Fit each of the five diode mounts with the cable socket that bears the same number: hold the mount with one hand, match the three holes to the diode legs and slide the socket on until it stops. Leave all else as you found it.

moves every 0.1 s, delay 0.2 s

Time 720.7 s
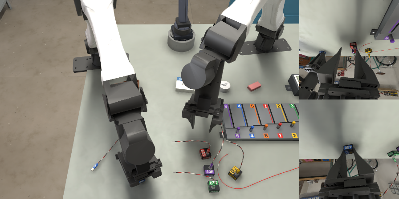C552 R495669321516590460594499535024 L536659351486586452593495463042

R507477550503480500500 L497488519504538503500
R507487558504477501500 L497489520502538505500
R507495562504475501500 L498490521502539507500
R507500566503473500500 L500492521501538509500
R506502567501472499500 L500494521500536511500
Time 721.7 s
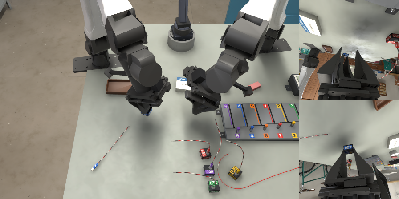C552 R499662371538591483547497588024 L531656368437577508493504400042

R503508521497488497500 L498494504496508509500
R503504512498493498500
R503502506499496498500 L500495500498502503500
hold
hold
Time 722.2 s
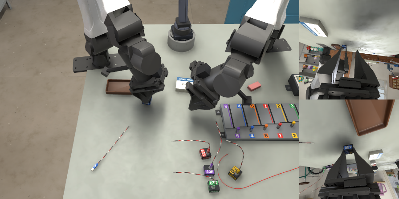C552 R499667382542590489527499596024 L530655371429569517477499403042

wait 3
R501505500500499499500
R500510499500500498500
R500513500
R499512501501499498518
hold
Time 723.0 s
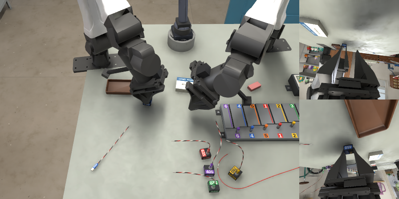C552 R499669382544589489528498596024 L529655371429569517476499403042

R500505501
hold
R500502501500500500500
R499493499499500499500
R496483497498501498500
R491472495498504499500
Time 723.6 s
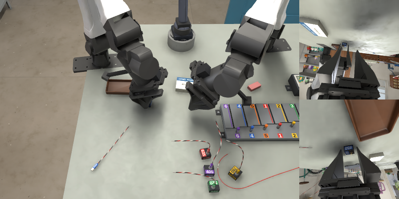C552 R500671382545589490527498596042 L529655371429569517476499403042

R487466489499510501500
R484471481501519503500
R482481475504528505500 L499495499
R480488471505535505500 L492497502499501500500
R478491468505538505500 L482500506500501499500
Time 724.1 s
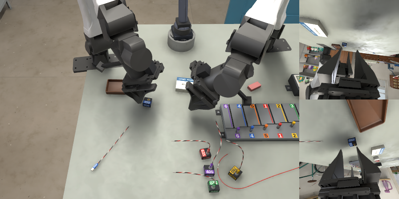C552 R494661379541590484540498592042 L529655371429569517476499403042

R477493464504541505500 L468503512500501498500
R478496460502541504500 L455506516
R477499460500542504500 L450513518
R475501461499542504500 L452518516
R476501460497541503500 L464519512500499500500
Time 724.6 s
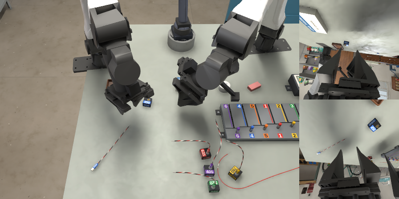C552 R485657363519594471586498550042 L519656376431570518474500403042

R478502459495539502489 L477516508
R478504458493539502500 L487510505
R476507457491538502487 L495509502
R475511456490538502500
R476515457489536501500 L501510502502499498500
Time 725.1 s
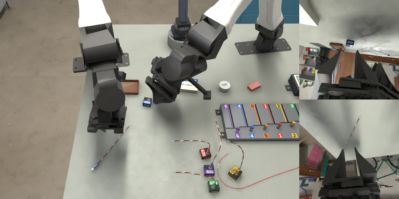C552 R474659346492593463599503485031 L504661382430569518475499403042

R482514466490528501500
R487509476492519501500
R492504485495510501500
hold
hold
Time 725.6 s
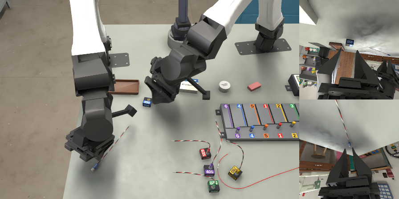C552 R466665330471587460579499439018 L504661382430569518475499403042

R498500493
hold
hold
hold
R498506497500500500500 L498512502
R498514499501498500500 L495516502501500499500
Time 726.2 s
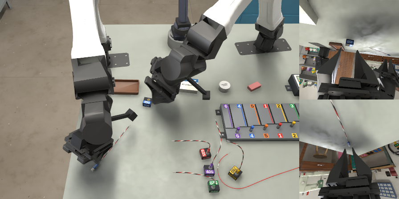C552 R465666329469586460578499437018 L504661382430569518475499403042

R498519499501497500500 L493522503
R498521500 L493525503501500498500
R498520501502499500500 L494523503
R498517502 L496519502
R498513503 L497512501
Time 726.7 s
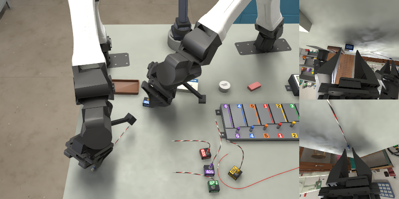C552 R465671328470586459579498439018 L501667382430569519474500403042

R498511504503499500500
R499512505
R499512506503499499482 L500508502500500499460
L500508502500500499460
L500508501501499499465
hold
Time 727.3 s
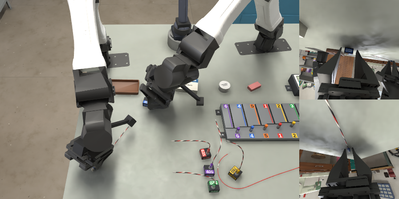C552 R465672328471586459580498440011 L500669382430569519474500403035

R498510506 L500505501
R499498503501500500500 L501494498499500500500
R500484499499500499500 L502479493498499501500
R502470498497501497500 L504462483495499504500
R507457495494504492500 L506446468491498508500
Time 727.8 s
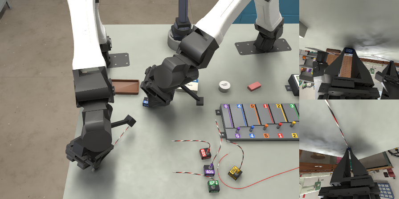C552 R465672328471586459580499440006 L500669382430569518475500403024

R516446495491508483500 L508437454487496513500
R524441498489511475500 L508437447484495515500
R531443501490512469500 L509444444482495515500
R536449504492513465500 L509451443481496515500
R539455507496513462500 L510461441481496514500
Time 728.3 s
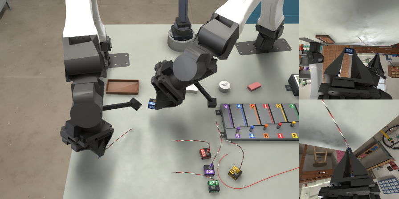C552 R472653329488588454570474433006 L506650365422562504482483403024

R541457511499513459500 L510468439481496513500
R539459511503511460500 L508472436479496513500
R539462509505508461500 L506477436479496513500
R540474505508506464500 L505488450484497510500
R541486502510505469500 L504496467489499507500
